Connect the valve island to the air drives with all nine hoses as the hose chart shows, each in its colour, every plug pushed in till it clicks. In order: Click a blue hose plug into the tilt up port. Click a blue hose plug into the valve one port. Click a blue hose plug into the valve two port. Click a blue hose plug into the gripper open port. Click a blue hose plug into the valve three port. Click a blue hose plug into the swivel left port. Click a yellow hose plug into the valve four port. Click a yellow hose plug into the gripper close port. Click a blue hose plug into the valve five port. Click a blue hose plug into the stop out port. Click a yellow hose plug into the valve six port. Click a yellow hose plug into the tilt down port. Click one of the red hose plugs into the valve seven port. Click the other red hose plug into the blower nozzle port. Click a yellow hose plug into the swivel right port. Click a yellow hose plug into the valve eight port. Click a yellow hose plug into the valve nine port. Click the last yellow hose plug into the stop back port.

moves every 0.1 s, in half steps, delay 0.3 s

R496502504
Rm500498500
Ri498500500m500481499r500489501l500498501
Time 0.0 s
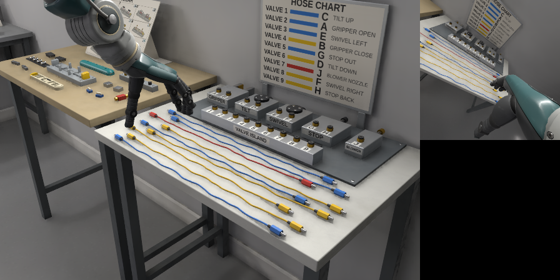C528 R473588443500600500581500559096t515488623i521606624m504606625r487607622l472604602e409479397

Ri496500500m500456485r500458494l502476507
Ri495500500m502444462r502436467l506446496
Rm502458456r503448447l507438468
Ri498500500m502482468r502476456l504462454
Rl502488463
Rm500499494l500500484
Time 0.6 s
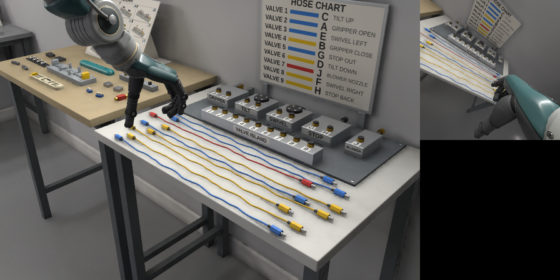C528 R473588443500600500581500559076t515488623i517605624m505553600r488551604l476564606e409479397

Ri500499500m500500496r500501495l501500494
R498500504t500506501i500494501
R498496504t500511501i499489501m500500498
Rt500512501i499485498
Rt500511499i500486492
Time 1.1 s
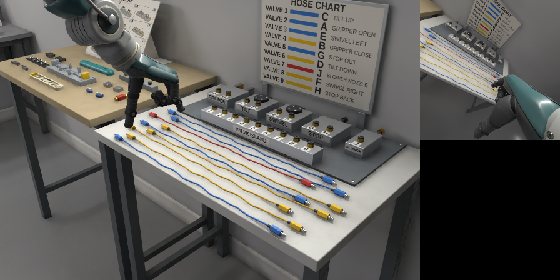C528 R473588443500600500581500559071t515488623i516604624m506544575r490540568l479538560e409479397

Rt500511493i500487485
R496500504t500513485i501489485
Rt500511484i501490491
Rt501509489i502490497
Rt501511495i501490500
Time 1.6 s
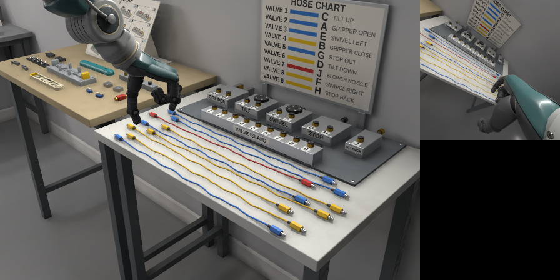C528 R473587443500600500581500559040t515507621i515581614m506544574r490540566l479539559e408480396

Rt502510498i501495499
Rt501510499i500495500
R496502506t500501499i501495498m500500499r500500499e512488516
R494502508t499497500i500497500m501500500r500499500e514486520
Rt500499500i500499500r500499500e508496508
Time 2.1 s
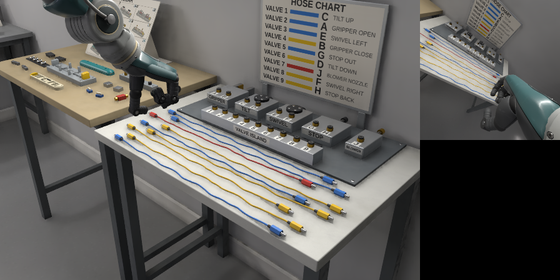C528 R473587443500600500581501559017t517524607i517568608m506544574r490540566l479539559e407480395

Rt501503500m500500501r500500501
Rt501504500r500501500
Rt500502499i500497499
R496492504t500501500i500501500e502496496
R496480504t500503499i501497499m500500499r500500499e502482496
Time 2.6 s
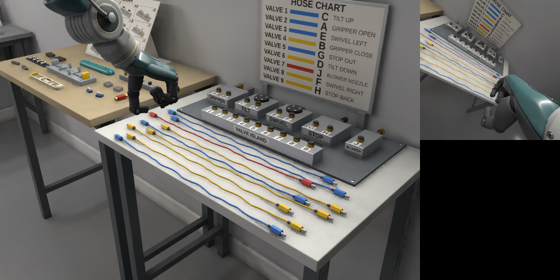C528 R473587444500600500581501559014t517525606i517565608m507543574r490540566l479539559e409477398

R498470502t500501500i500501500m500501500e504474496
R498476502m500501500e504478496
Rt500500501m500500501
R496500504
hold
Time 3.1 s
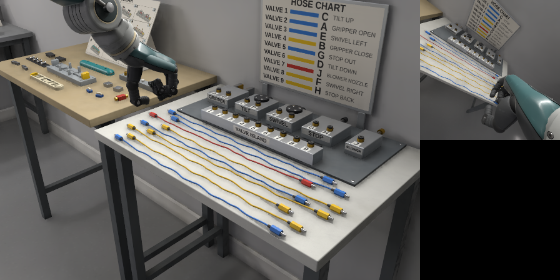C528 R473582444500600500581500559010t517529606i518564607m506544574r490540566l479539559e408474398

hold
hold
B501498502
B504494506
B508487513
B512480520
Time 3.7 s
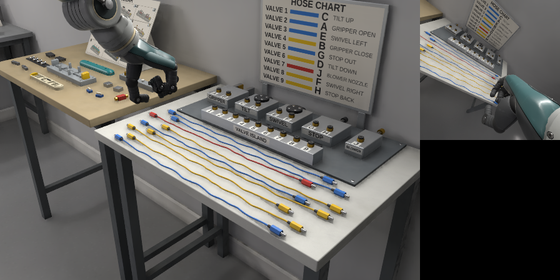C528 R473581444500600500581500559010t517529607i518565607m506544575r490540566l479539559e408472398

B516474526
B519469531
B522465536
B525461541
B527459544
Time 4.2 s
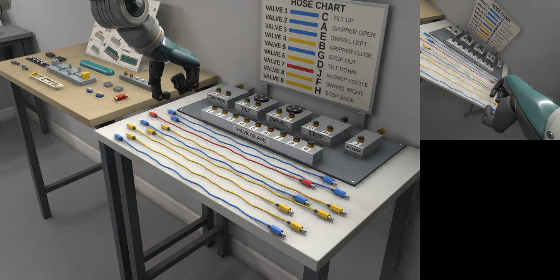C528 R485582448500600500577500564010t517529607i518565607m506544575r490540566l479539559e422472398

B528456546
B529455547
B530454547
B530455546
B528457545
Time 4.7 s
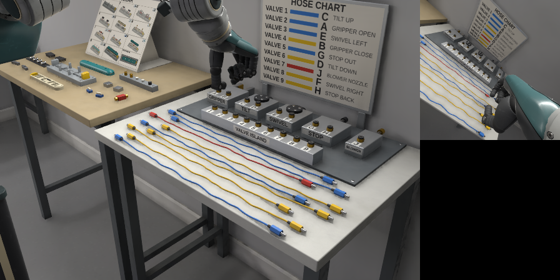C528 R510581460500600500567500574010t517529607i518565607m506544575r490540566l479539559e456472402

B526459543
B524462540
B522466536
B519470531
B515475525
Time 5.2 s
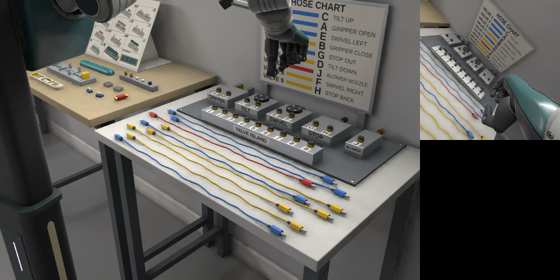C528 R540581481500600499552501585010t517529607i518565607m506544575r490540566l479539559e495472414

B511481519
B507488513
B504494506
hold
hold
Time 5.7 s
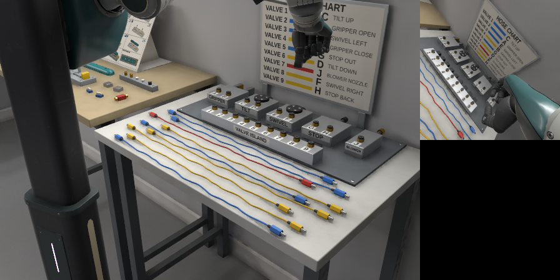C528 R554582494500600499544501590010t517529607i518565607m506544575r490540566l479539559e518472424

hold
hold
hold
hold
hold
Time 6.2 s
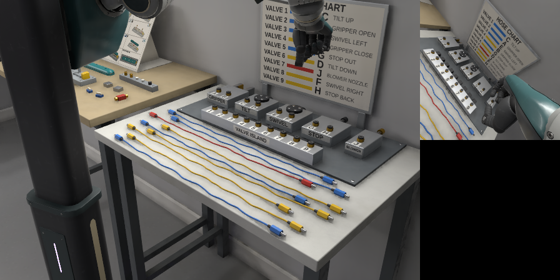C528 R554581496500600500543500590010t517529607i518565607m506544575r490540566l479539559e520472425

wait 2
R496508498498500500500
R496518492494500502500e512514496
R496530482490502504500e520524490
R496544472484502506500e526530490
R498554462478502504500e532534496
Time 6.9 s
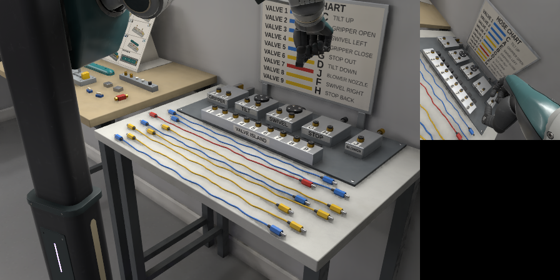C528 R555582495500600499543501590010t517529607i518565607m506544575r490540566l479539559e520472426

R498566452472504504500e536540498
R502572444470506502500
R508578438468508498500
R513580434466508494500
R517582432464508488500e544562508
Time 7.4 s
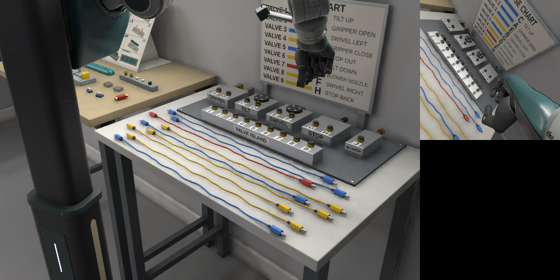C528 R555594486495598483544518588010t517529607i518565607m506544575r490540566l479539559e527480424

R523580434466508482500e542564510
R528574442470508476500e540570508
R532568452474508470500e536574504
R534562462480506466500e532578508
R532556474488504462500
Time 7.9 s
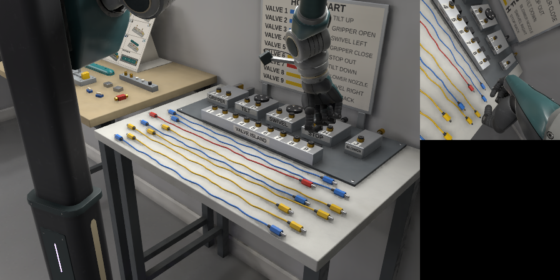C528 R559616467498589454553540575010t517529607i518565607m506544575r490540566l479539559e538495424

R528548486494504460500
R524538498500502462500
R520532508506498464500
R514526514510496466500
R508520518512496472500
